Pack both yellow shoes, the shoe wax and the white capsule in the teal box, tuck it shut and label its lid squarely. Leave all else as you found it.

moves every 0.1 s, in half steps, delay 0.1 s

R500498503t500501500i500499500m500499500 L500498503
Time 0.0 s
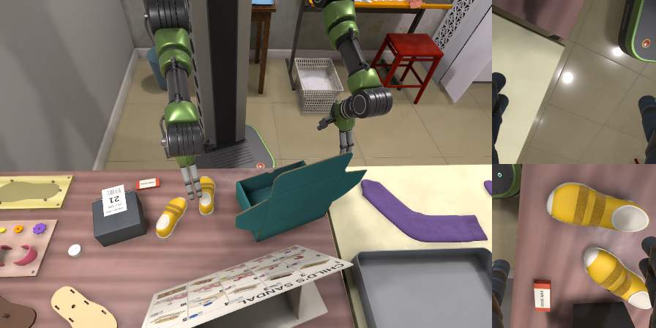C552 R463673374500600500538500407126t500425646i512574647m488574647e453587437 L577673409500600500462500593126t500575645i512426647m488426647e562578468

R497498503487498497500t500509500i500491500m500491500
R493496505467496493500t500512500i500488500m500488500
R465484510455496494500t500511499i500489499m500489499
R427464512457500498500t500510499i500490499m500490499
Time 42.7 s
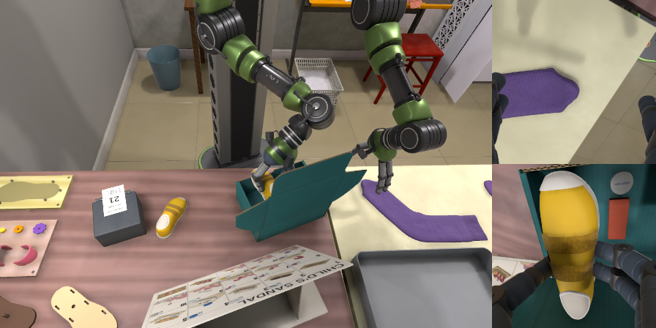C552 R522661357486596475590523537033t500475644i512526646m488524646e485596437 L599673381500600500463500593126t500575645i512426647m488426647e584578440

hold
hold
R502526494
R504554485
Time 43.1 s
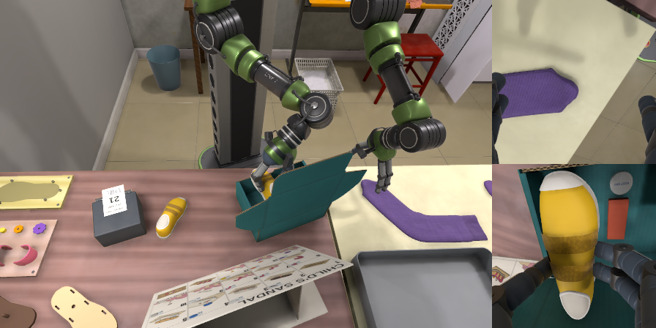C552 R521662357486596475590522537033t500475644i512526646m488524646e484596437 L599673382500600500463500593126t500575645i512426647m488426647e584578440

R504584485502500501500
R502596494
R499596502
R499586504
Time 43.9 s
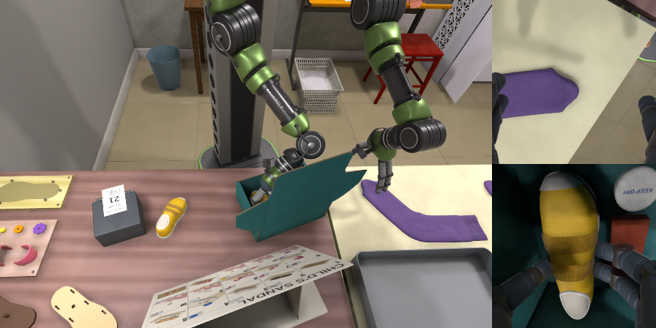C552 R522689355485596476590523537033t500475644i512526646m488524646e495590426 L599673381500600500463500593126t500575645i512426647m488426647e584578440

R499500502t500498500i500502500m500502500
Rt500498500i500504500m500504500
hold
hold
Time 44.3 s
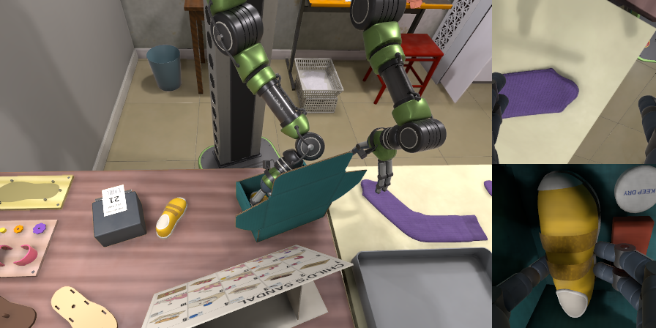C552 R522689355486596476590522537040t500471644i512528646m488528646e496589425 L599673381500600500463500593126t500575645i512426647m488426647e584578440

Ri500503500
hold
Rt500500499i500504501
hold
Ri500504501
hold
Rt500501500i500504501
R499492502
R500458500
R500418500
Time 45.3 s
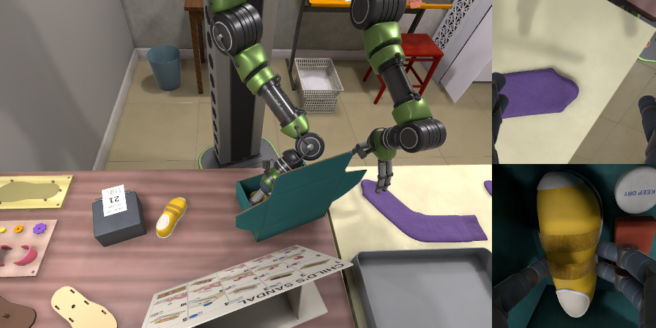C552 R522689355486596476590522537042t500471644i512532647m488528646e495590426 L599673381500600500463500593126t500575645i512426647m488426647e584578440

R485388506500504497500t500492501i500506500m500508501
R459378515499512492500t500491502i500505500m500509501
R423392524499522486500
R389416529500530479500t500496501m500504500
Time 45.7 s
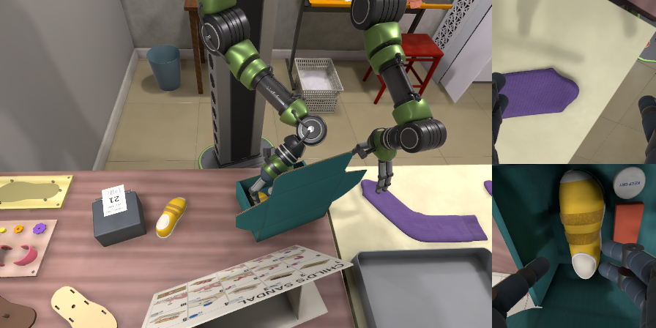C552 R518670356488596477592520533055t500464645i512537647m488535647e483596437 L599673381500600500463500593126t500575645i512426647m488426647e584578440

R363446529501536477500
R349468521501540474500
R343486512501540474500t500499500
R343500503499540473500
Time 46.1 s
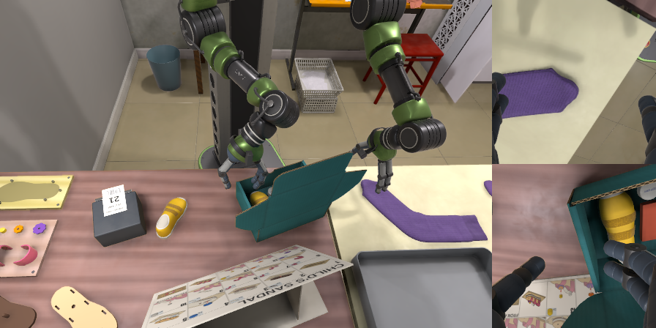C552 R499662360496598479598507516059t500462646i512538647m488538646e471599447 L599673382500600500463500593126t500575645i512426647m488426647e584578440

R346514493501540474500
R350528486501540474500
R355542477501540474500
R360554468501540474500
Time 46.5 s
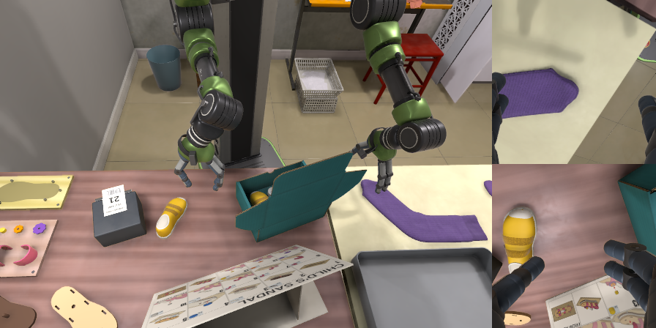C552 R472663359508597479599490492059t500461646i512538647m488538646e466599453 L599673382500600500463500593126t500575645i512426647m488426647e584578440

R387548470500534479500
R430530480
hold
hold
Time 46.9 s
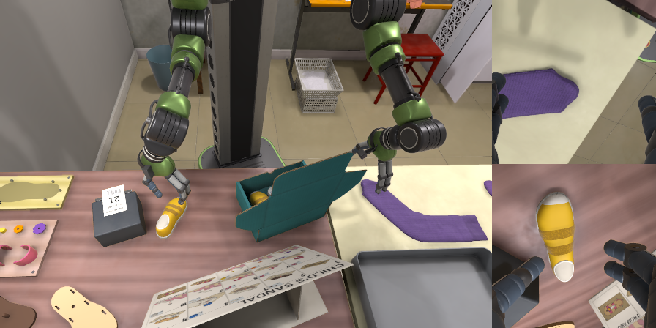C552 R452672354517596477593477472059t500461646i512538647m488538646e465599447 L599673381500600500463500593126t500575645i512426647m488426647e584578440

hold
hold
hold
R494530482
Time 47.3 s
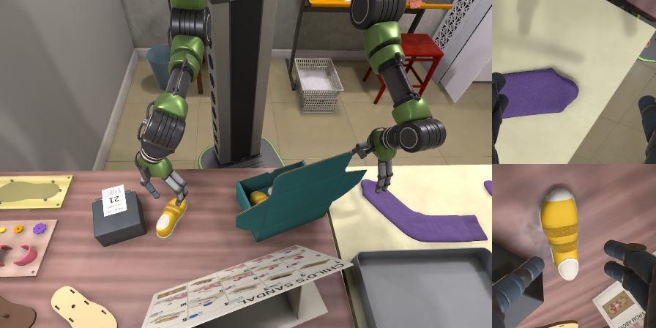C552 R451672354516596477593477472059t500461646i512538647m488538646e465599447 L599673382500600500463500593126t500575645i512426647m488426647e584578440

R490560465
R490574465
R494568479500502500500
R498562493
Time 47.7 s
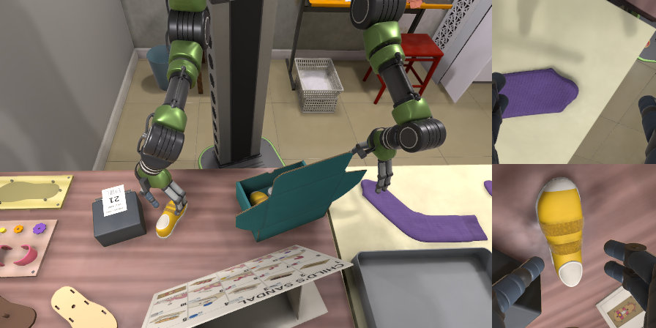C552 R450681349516596477593477471059t500461646i512538647m488538646e464598438 L599673381500600500463500593126t500575645i512426647m488426647e584578440

R500554500
R502536504
hold
hold
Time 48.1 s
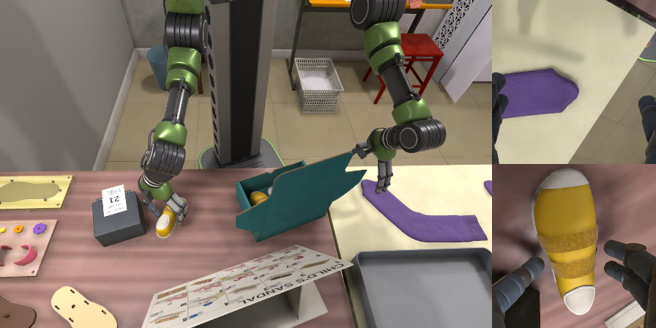C552 R450690348516596477593477471059t500461646i512538647m488538646e464597435 L599673381500600500463500593126t500575645i512426647m488426647e584578440

Rt500504500i500496500m500496500
Rt500512500i500488500m500488500
Rt500512500i500488500m500488500
Rt500512500i500488500m500488500
